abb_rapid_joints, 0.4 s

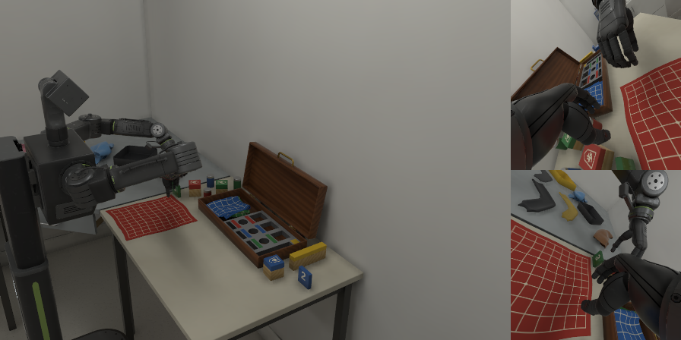R joints 106 21 -120 111 65 -27 43, 447 67 139, 3 6 -100, 42 90 7, 40, tips 12 13 104, 18 66 105, 3 65 105, -11 66 102, -23 68 92. L joints 77 56 -83 92 111 -52 -45, 546 188 144, 4 -10 -99, -34 93 -10, 39, tips 12 -13 105, 18 -65 105, 3 -65 105, -11 -66 102, -24 -68 92. Torso joints 714. Base. Camera -214 -1569 1048, 50 76 -42, 84 -54 2
T_ROB_R: MoveAbsJ [105.7,20.7,-119.5,111.2,65.3,-26.9,43.4], vmax, fine, tool0;
T_ROB_R: g_MoveTo 39.9;
T_ROB_R: Set_thumb [12.4,13.0,104.4];
T_ROB_R: Set_index [18.1,65.7,105.2];
T_ROB_R: Set_middle [3.5,65.4,105.1];
T_ROB_R: Set_ring [-10.8,65.7,102.1];
T_ROB_R: Set_little [-23.5,67.9,91.8];
T_ROB_L: MoveAbsJ [76.8,55.5,-82.7,91.8,110.9,-52.4,-44.7], vmax, fine, tool0;
T_ROB_L: g_MoveTo 39.4;
T_ROB_L: Set_thumb [12.3,-13.4,104.8];
T_ROB_L: Set_index [18.0,-65.4,105.3];
T_ROB_L: Set_middle [3.4,-65.4,105.3];
T_ROB_L: Set_ring [-10.7,-65.5,101.7];
T_ROB_L: Set_little [-23.6,-67.5,91.7];
Set_torso [713.7];
Set_base [0.0,0.0,0.0];

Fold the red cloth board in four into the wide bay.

T_ROB_R: MoveAbsJ [105.7,20.8,-119.9,110.8,65.9,-26.3,42.6], vmax, fine, tool0;
T_ROB_R: g_MoveTo 40.2;
T_ROB_R: Set_thumb [12.6,13.2,104.4];
T_ROB_R: Set_index [18.0,65.2,105.2];
T_ROB_R: Set_middle [3.5,65.1,105.1];
T_ROB_R: Set_ring [-10.8,65.6,102.1];
T_ROB_R: Set_little [-23.4,68.1,91.8];
T_ROB_L: MoveAbsJ [76.9,54.9,-82.8,91.1,110.8,-52.5,-44.7], vmax, fine, tool0;
T_ROB_L: g_MoveTo 39.5;
T_ROB_L: Set_thumb [12.5,-13.8,104.8];
T_ROB_L: Set_index [18.0,-65.2,105.3];
T_ROB_L: Set_ring [-10.6,-65.1,101.8];
T_ROB_L: Set_little [-23.5,-66.9,91.7];
Set_base [-76.4,52.1,0.0];
